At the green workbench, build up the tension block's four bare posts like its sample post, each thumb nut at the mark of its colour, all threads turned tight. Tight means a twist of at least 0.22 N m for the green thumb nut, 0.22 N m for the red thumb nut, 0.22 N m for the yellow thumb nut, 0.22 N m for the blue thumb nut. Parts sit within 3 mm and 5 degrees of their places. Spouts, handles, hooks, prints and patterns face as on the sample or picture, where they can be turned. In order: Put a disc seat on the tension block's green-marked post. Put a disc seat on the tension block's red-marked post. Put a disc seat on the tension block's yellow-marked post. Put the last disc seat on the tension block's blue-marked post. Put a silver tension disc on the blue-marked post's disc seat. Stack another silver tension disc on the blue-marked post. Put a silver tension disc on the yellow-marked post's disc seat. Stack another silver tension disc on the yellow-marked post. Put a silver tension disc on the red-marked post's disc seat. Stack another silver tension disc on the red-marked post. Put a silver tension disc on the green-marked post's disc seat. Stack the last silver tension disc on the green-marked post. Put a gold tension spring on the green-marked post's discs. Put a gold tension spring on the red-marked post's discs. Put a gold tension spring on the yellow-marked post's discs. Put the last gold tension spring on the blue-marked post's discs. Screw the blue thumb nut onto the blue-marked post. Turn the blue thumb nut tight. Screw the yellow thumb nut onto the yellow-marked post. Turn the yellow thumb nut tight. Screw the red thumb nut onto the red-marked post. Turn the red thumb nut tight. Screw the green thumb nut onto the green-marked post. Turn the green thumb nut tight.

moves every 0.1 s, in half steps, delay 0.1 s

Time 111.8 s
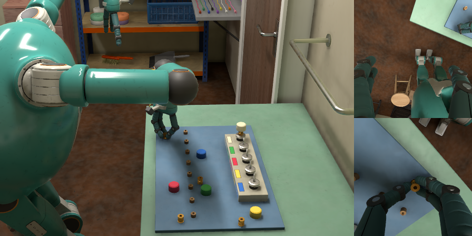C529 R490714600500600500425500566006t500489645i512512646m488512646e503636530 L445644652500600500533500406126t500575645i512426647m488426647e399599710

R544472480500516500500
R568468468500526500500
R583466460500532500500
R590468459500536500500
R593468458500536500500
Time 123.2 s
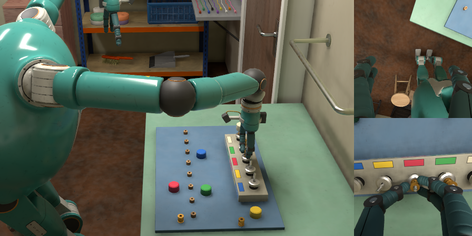C529 R553704556500600500497500600014t500485645i512516646m488515646e500631506 L445644652500600500533500406126t500575645i512426647m488426647e399599710

R500498500t500497500i500501500m500502500
R500490500
R500480500
R499468497
R493462491
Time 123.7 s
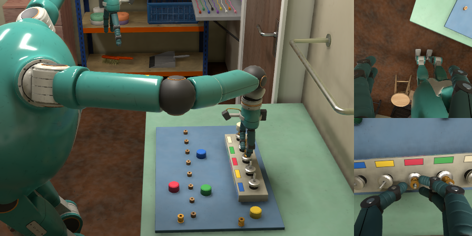C529 R553701556500600500497500600020t500481645i512518646m488518646e500630506 L445644652500600500533500406126t500575645i512426647m488426647e399599710

R474472471
R457488450e475476435
R444498432
R436504425
R431512421
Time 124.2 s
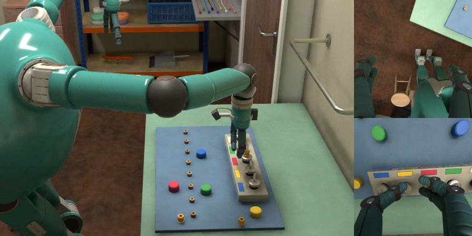C529 R543696544500600500497500600020t500481645i512518646m488518646e495624493 L445644652500600500533500406126t500575645i512426647m488426647e399599710

R433514422
R433516422
R433516422
R435518422
R435520422
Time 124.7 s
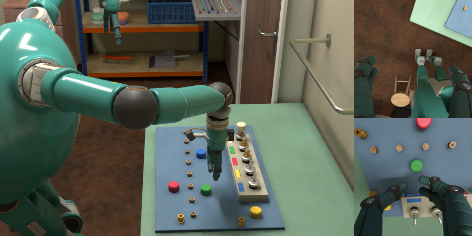C529 R524700522500600500497500600020t500481645i512518646m488518646e479620471 L445644652500600500533500406126t500575645i512426647m488426647e399599710

R434522424
R434524424
R437524428
R442524432
R457522448
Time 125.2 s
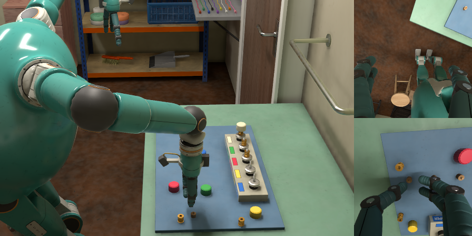C529 R507706502500600500497500600020t500481645i512518646m488518646e460614458 L445644652500600500533500406126t500575645i512426647m488426647e399599710

R474518467
R487510484
hold
hold
hold
R502510501
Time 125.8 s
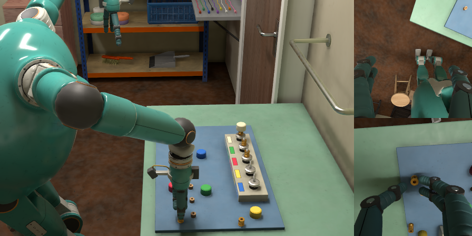C529 R502709496499600500497500600020t500481645i512518646m488518646e453611455 L445644652500600500533500406126t500575645i512426647m488426647e399599710

R502518501
R500522500
R500522500t500503500i500497500m500497500
R500518500i500499500m500498500
R500512500i500498500m500498500
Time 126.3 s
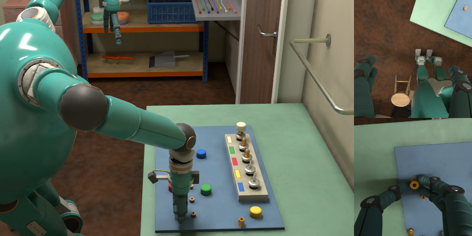C529 R502713496499600500497500600019t500481645i512517646m488518646e456612456 L445644652500600500533500406126t500575645i512426647m488426647e399599710

R500506500t500502500i500498500m500498500
Rt500500501i500499500m500499500
Rt500503499i500499499m500498499
Rt500503500i500498500m500497500
Rt500505500i500496501m500496501
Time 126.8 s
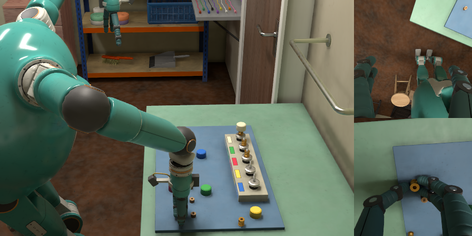C529 R502715496499600500497500600012t500485645i512515646m488515646e456613456 L445644652500600500533500406126t500575645i512426647m488426647e399599710

Ri500497501m500497501
Rt500504500i500496500m500495500
Rt500502499i500499499m500498499
R500502500t500505498i500496498m500496498
Rt500508496i500494497m500494497
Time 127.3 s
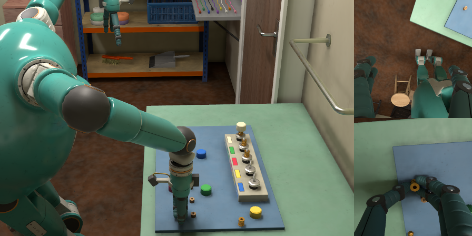C529 R502715496499600500497500600007t500488646i512513647m488512647e456613456 L445644652500600500533500406126t500575645i512426647m488426647e399599710

Rt500509496
R500494500i500494498m500494498
R500486500
R508474507500498500500
R522466521500494500500
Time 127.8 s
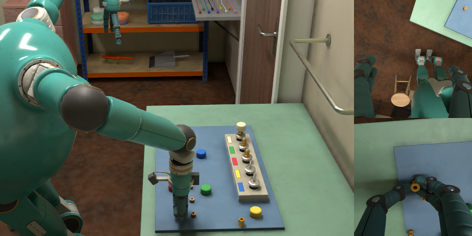C529 R502713496499600500497500600005t500489645i512512646m488511647e456612456 L445644652500600500533500406126t500575645i512426647m488426647e399599710

R544462538500490500500
R563462553500486500500
R575462562500484500500
R577466567500482500500e570522541
R579470568500482500500e573516551
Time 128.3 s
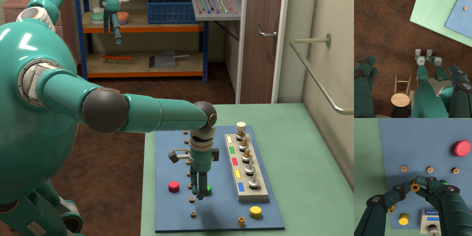C529 R517703509499600500485500599005t500489645i512512646m488511647e465616460 L445644652500600500533500406126t500575645i512426647m488426647e399599710

R579472568500482500500
R577476567500482500500
R579476568501482498500
R579478568499484497500
R579480568499484497500
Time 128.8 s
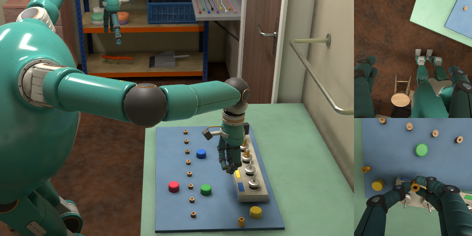C529 R539696527499600500468500595005t500489645i512512646m488511647e484621476 L445644652500600500533500406126t500575645i512426647m488426647e399599710

R573486561500484500500
R558496549500488500500
R539504532501492498500
R517508513
R504508501
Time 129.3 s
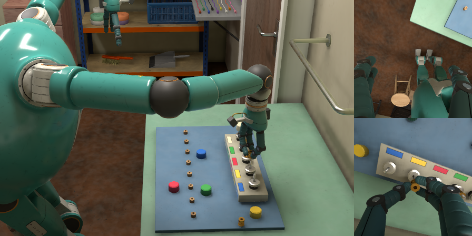C529 R554694541500600500458500591005t500489645i512512646m488511647e496626495 L445644652500600500533500406126t500575645i512426647m488426647e399599710

hold
hold
hold
R499504497
R499508497
R501512498
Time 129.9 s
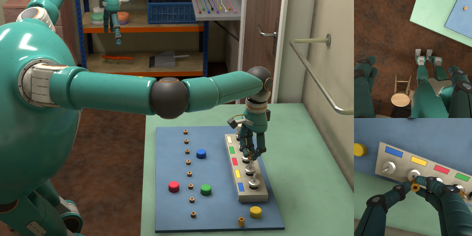C529 R554696540500600500458500591005t500489645i512512646m488511647e496627495 L445644652500600500533500406126t500575645i512426647m488426647e399599710

R500514500
R500522500
R500530500
R500528500
R500518500t500506498i500495499m500495498
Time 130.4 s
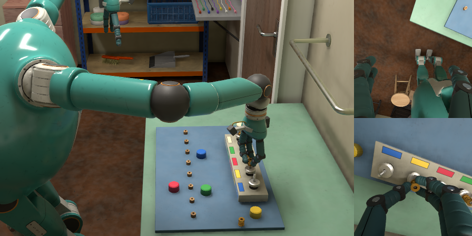C529 R554701540500600500458500591005t500489645i512512646m488511647e496629495 L445644652500600500533500406126t500575645i512426647m488426647e399599710

R500512500t500502499i500498499m500498499
Rt500499500i500501500m500501500
R500502500t500498500i500502500m500502500
Rt500497500i500504500m500503500
Rt500496500i500504500m500504500
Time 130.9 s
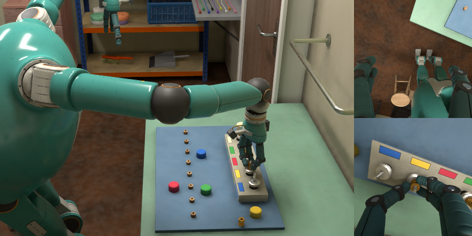C529 R554703540500600500458500591009t500487645i512514647m488513647e496630495 L445644652500600500533500406126t500575645i512426647m488426647e399599710

Rt500494500i500505500m500505500
Ri500502500
Ri500501500
R500498500
R500490500
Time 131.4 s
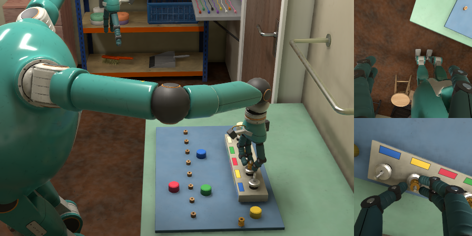C529 R554703540500600500458500591020t500481645i512518647m488518647e496630495 L445644652500600500533500406126t500575645i512426647m488426647e399599710

R501480498500498500500
R498470495500492500500
R496464488500484500500e493476489
R495466475500474500500
R489476460500468500500
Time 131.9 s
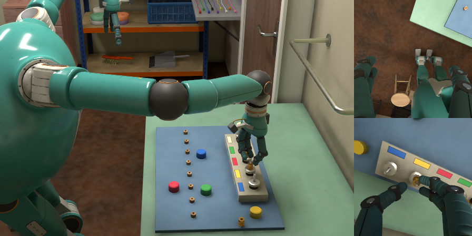C529 R554696538500600500450500587020t500481645i512518647m488518647e496627494 L445644652500600500533500406126t500575645i512426647m488426647e399599710

R486488446500464500500
R486498435500464500500
R485508432500464500500
R482514434500464500500
R482518434500464500500
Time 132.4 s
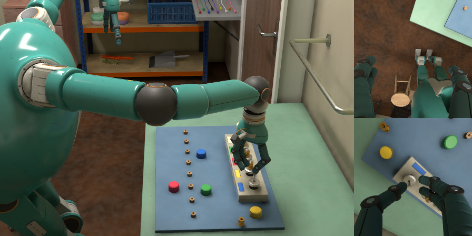C529 R550695522501600500424500565020t500481645i512518647m488518647e489624483 L445644652500600500533500406126t500575645i512426647m488426647e399599710

R484522434500464500500
R486524435500464500500
R486526435500464500500
R484530439500464500500
R486530441498464499500
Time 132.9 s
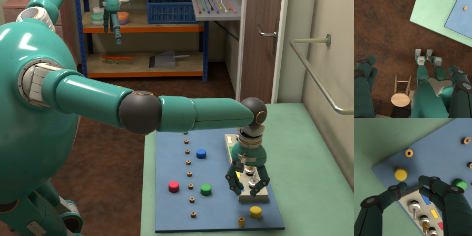C529 R546702504501600501407501536020t500481645i512518647m488518647e481624473 L445644652500600500533500406126t500575645i512426647m488426647e399599710

R487528448498464499500
R489526460500466500500
R493522474500472500500
R497516484500480500500
hold
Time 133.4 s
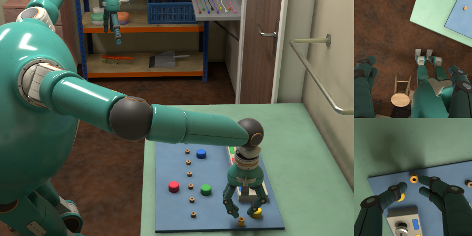C529 R543709493501600500400501506020t500481645i512518647m488518647e477625468 L445644652500600500533500406126t500575645i512426647m488426647e399599710

R501502498500498500500
hold
hold
R499508502
R499518502
R500522500
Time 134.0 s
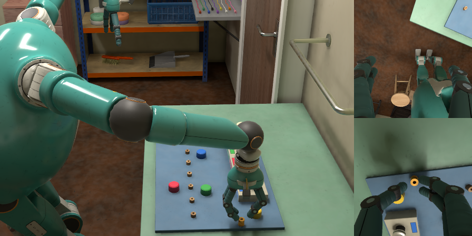C529 R543710493501600501400501504020t500481645i512518647m488518647e477625468 L445644652500600500533500406126t500575645i512426647m488426647e399599710

R500522500t500503500i500497500m500497500
R499518502t500503499i500498499m500497499
R500512500t500502500i500498500m500497500
Rt500502499i500498499m500498499
R500502500t500500501i500499500m500499500
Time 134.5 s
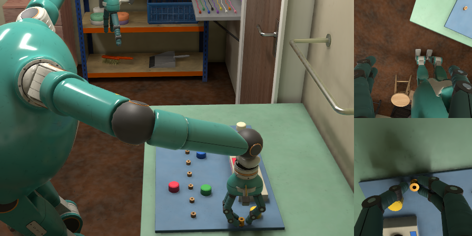C529 R543715493501600500400501504015t500483645i512516646m488516646e478628468 L445644652500600500533500406126t500575645i512426647m488426647e399599710

Rt500502500i500499500m500498500
Rt500502501i500498501
Rt500505500i500496500m500496500
Ri500496500m500496500
Rt500505500i500495500m500496500
Rt500501500i500501500m500501500
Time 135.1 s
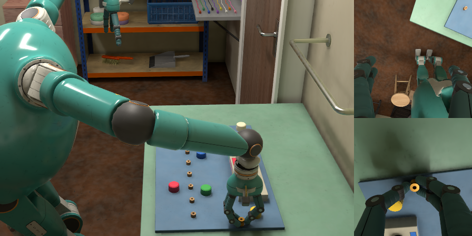C529 R543715493501600500400501504008t500487646i512512647m488512647e478628468 L445644652500600500533500406126t500575645i512426647m488426647e399599710

Rt500504498i500498499m500498499
Rt500507497i500496498m500495498
R500498500t500508496i500493497m500493497
R500490500
R500482500500498500500t500508497i500493498m500493498
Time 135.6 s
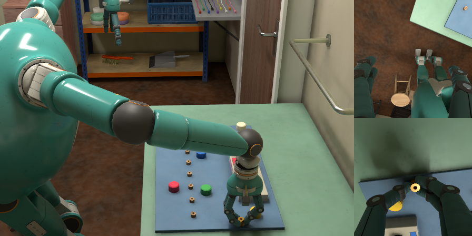C529 R543715493501600500400501504006t500489645i512512646m488512646e478628468 L445644652500600500533500406126t500575645i512426647m488426647e399599710

R502480505500492500500
R504480512500484500500t500507497
R507480522500476500500
R511478528500468500500e512490513
R513476533500464500500e517492517
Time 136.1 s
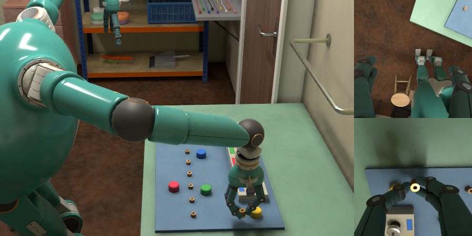C529 R544709496501600501401501490005t500489645i512511646m488511647e478626469 L445644652500600500533500406126t500575645i512426647m488426647e399599710

R514474537500464500500
R513474539500464500500
R515472540500464500500
R515476540500464500500
R516476542500464500500
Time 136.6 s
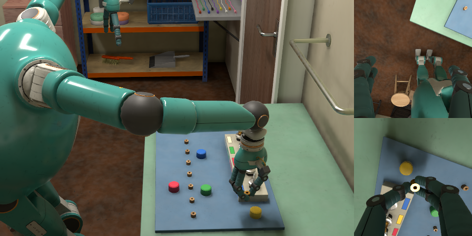C529 R548702507501600501410501456005t500489645i512511646m488511647e482625473 L445644652500600500533500406126t500575645i512426647m488426647e399599710

R516476542500464500500
R514476542500464500500
R514478542500464500500
R516480542500464500500
R514484537500464500500
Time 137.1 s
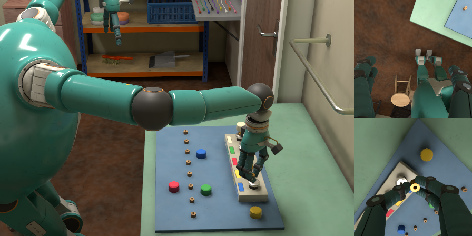C529 R552696518501600501430501428005t500489645i512511646m488511647e487625480 L445644652500600500533500406126t500575645i512426647m488426647e399599710

R512488530500466500500
R508494524500472500500
R506500519500480500500
R505506510
R503510503
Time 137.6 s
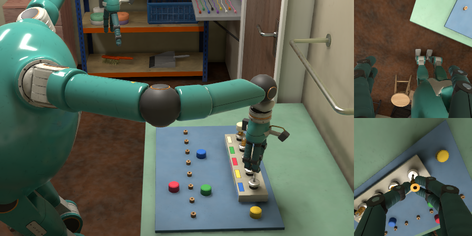C529 R555694525500600501451501413005t500489645i512511646m488511647e491626486 L445644652500600500533500406126t500575645i512426647m488426647e399599710

R500508500500500500500
hold
hold
R500502500
R500506500
R500510500
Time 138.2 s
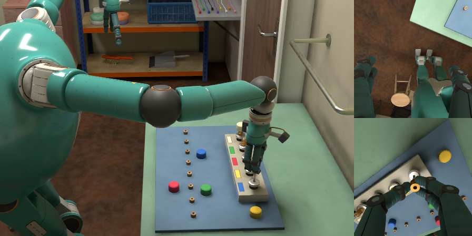C529 R555695525500600501451501413005t500489645i512511646m488511647e492627486 L445644652500600500533500406126t500575645i512426647m488426647e399599710

R500514500
R500524500
R500530500
R500526500
R501520498t500505498i500495498m500495498
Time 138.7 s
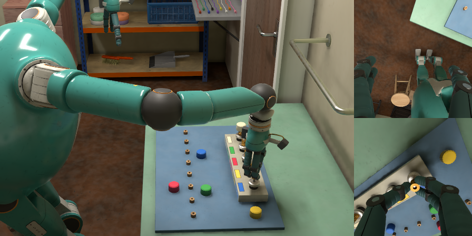C529 R555701526500600501451501413005t500489645i512511646m488511647e492629486 L445644652500600500533500406126t500575645i512426647m488426647e399599710

R501512498t500502499i500499499m500498499
R500506500t500499500i500501500m500501500
Rt500498500i500503500m500503500
Rt500497500i500504500m500504500
Rt500496500i500505500m500505500
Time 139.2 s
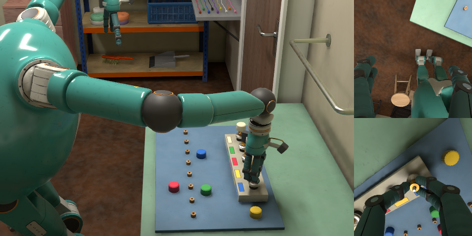C529 R555704525500600501451501413009t500486646i512513646m488513647e492631487 L445644652500600500533500406126t500575645i512426647m488426647e399599710

Rt500495500i500505500m500505500
hold
R500498500t500496500i500503500m500503500
R500490500t500491500i500508500m500509500
R499480502500498500500i500508500m500508500
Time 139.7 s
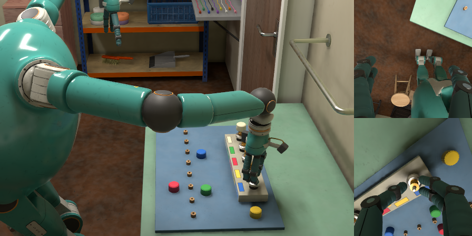C529 R555703525500600501451501413021t500480646i512519646m488519647e492631487 L445644652500600500533500406126t500575645i512426647m488426647e399599710

R495470507500492500500
R489462513500484500500
R478466530500474500500
R465474547500468500500
R457488559500464500500e502488505
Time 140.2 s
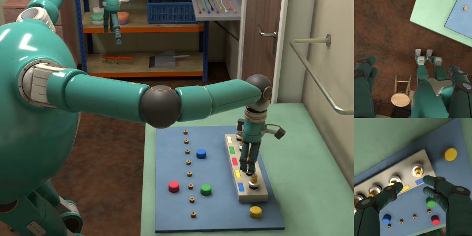C529 R551695530500600501465501406036t500473646i512526646m488526647e492627486 L445644652500600500533500406126t500575645i512426647m488426647e399599710

R454500562500464500500e504490508
R454508566500464500500
R454514566500464500500
R454516566500464500500
R453520564500464500500
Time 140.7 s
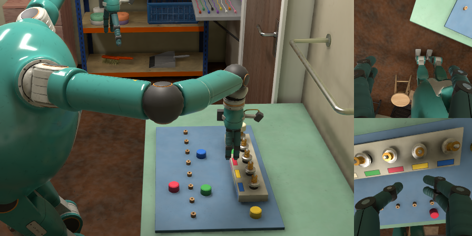C529 R538696548501600501498501400036t500473646i512526646m488526647e493626488 L445644652500600500533500406126t500575645i512426647m488426647e399599710

R454522562499464502500
R455524562501464503500
R455528562502464501500
R456530561500464500500
R460530556500464500500
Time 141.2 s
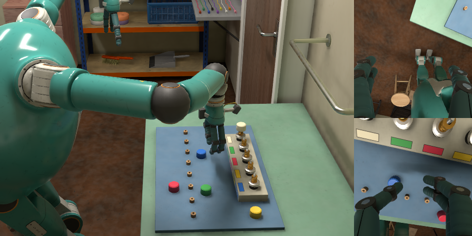C529 R525703565500600501532501405036t500473646i512526646m488526647e497630496 L445644652500600500533500406126t500575645i512426647m488426647e399599710

R467528548500466500500
R477522534500472500500e508508524
R486518520500480500500e504502517
R495508509502490501500
R497504501502496501500
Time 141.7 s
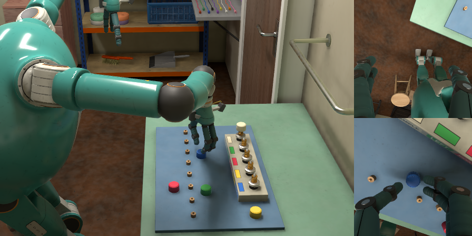C529 R518709574499600501555501417036t500473646i512526646m488526647e499634504 L445644652500600500533500406126t500575645i512426647m488426647e399599710

R500500500
hold
R500500500
R502508501
R503518499
R501522498
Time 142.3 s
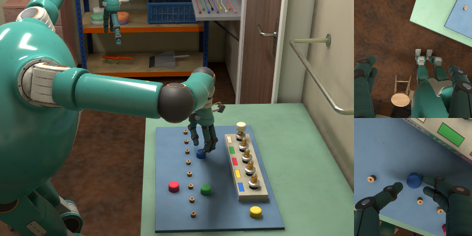C529 R519710574499600502556502417036t500473646i512526646m488526647e499634504 L445644652500600500533500406126t500575645i512426647m488426647e399599710

R500520500t500503500i500497500m500497500
R500518500t500505499m500497499
R500512500t500503500m500497500
R500506500t500506498i500496499m500496499
Rt500499500i500499500m500499500
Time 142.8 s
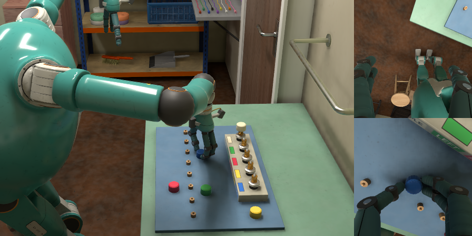C529 R519715574499600502556502417030t500477645i512523646m488523646e499637504 L445644652500600500533500406126t500575645i512426647m488426647e399599710

hold
Rt500498501i500497501m500501501
Ri500496501
Rt500499500i500495500
Ri500494500
Rt500501500i500498500m500499500
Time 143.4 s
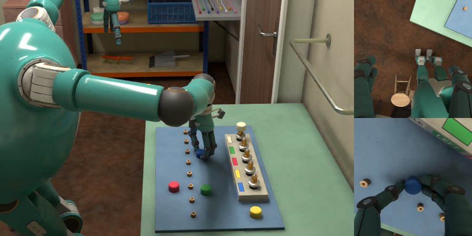C529 R519715574499600502556502417029t500475645i512520647m488523647e499637504 L445644652500600500533500406126t500575645i512426647m488426647e399599710

Rt500507498i500496498m500495498
Rt500510498i500495498m500493498
hold
Ri500492497m500495499
R500490500t500509497i500490496m500494498
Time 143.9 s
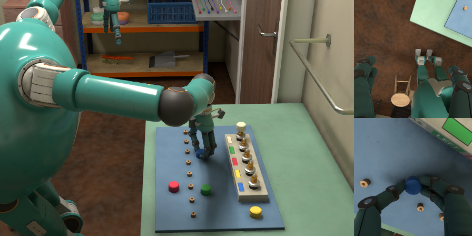C529 R519715574499600502556502417024t500478645i512519647m488520646e499637504 L445644652500600500533500406126t500575645i512426647m488426647e399599710

R502480501t500511496i500489496m500493498
R507474492500494500500
R513472481500486500500m500493498
R521470465500476500500
R530470454500470500500
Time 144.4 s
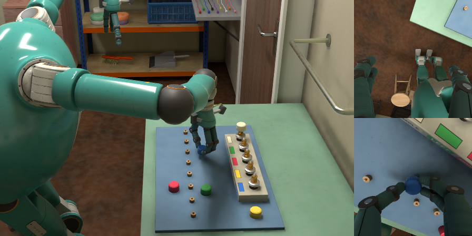C529 R520710572499600502560502420023t500478645i512518646m488519646e499634502 L445644652500600500533500406126t500575645i512426647m488426647e399599710

R537472446500468500500
R541472443500468500500
R541474443498466499500
R541478443498466499500
R541478441500468500500
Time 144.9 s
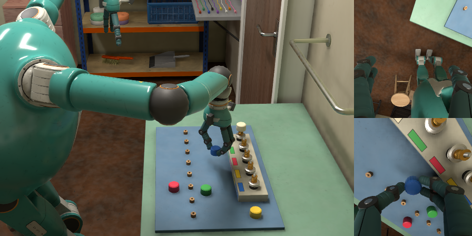C529 R530702558499600501581501441023t500478645i512518646m488519646e495630493 L445644652500600500533500406126t500575645i512426647m488426647e399599710

R541478441500468500500
R542480439500466500500
R542482439500466500500
R542484439498468499500
R541484441498466499500
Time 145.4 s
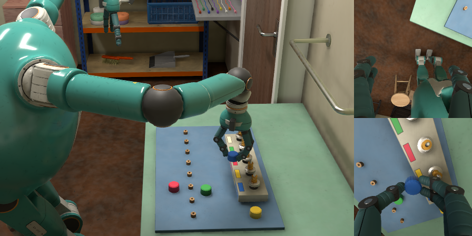C529 R542696542499600501595501469023t500478645i512518646m488519646e492627487 L445644652500600500533500406126t500575645i512426647m488426647e399599710

R541486443500466500500
R539490446500468500500
R531496456500474500500e498494499
R522502470498482499500
R512506485498490499500
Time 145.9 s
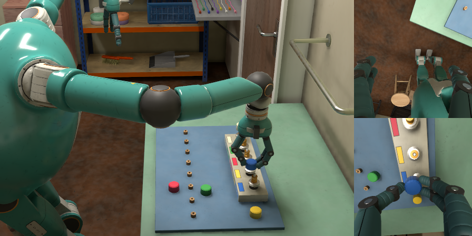C529 R553693527499600501600501498023t500478645i512518646m488519646e491627486 L445644652500600500533500406126t500575645i512426647m488426647e399599710

R504510495
R501508498
hold
hold
hold
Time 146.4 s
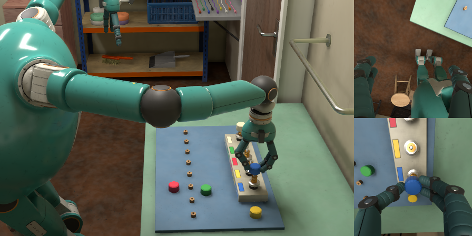C529 R554695525499600500600501502023t500478645i512518646m488519646e492627486 L445644652500600500533500406126t500575645i512426647m488426647e399599710

R500502500
R502506501
R502512501
R502514501
R500512500
R500508500500508500500
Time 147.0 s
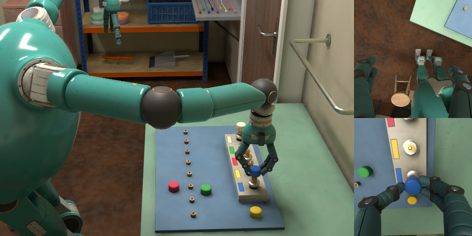C529 R555697525499600500600501502023t500478645i512518646m488519646e492628487 L445644652500600500533500406126t500575645i512426647m488426647e399599710

R500506500500546500500
R501502498500588500500t500512496i500489497m500493498
R501502498500606500500t500514495i500488496m500492498
R501502498500610500500t500512496i500489497m500493498
R498502499500612500500t500514495i500488496m500492498
